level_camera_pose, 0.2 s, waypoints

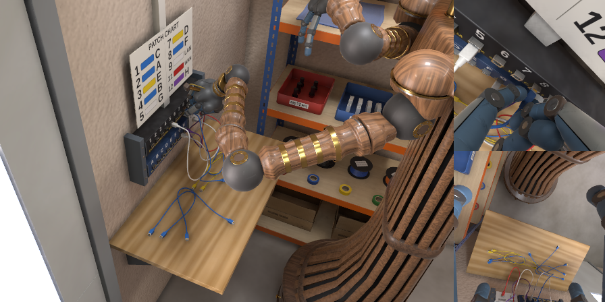R 384 662 1341, 13 97 -21, -71 -5 -70, 195, tips 0 -110 179, 109 0 179, 0 109 179, -109 0 179. L -90 929 1283, -58 74 34, -66 -67 35, 0, tips 0 -21 149, 15 -4 182, 0 24 105, -13 -5 182. Base. Camera 1254, 3 66 75, 100 -5 0
R596665585513597479429495430195t500500500i500500500m500500500r500500500 L478732571442574534434433535000t500500500i500500500m500500500r500500500 B500500500

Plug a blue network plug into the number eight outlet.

L477732571444573538433433532000t500495494i485502492m500502506r514503493
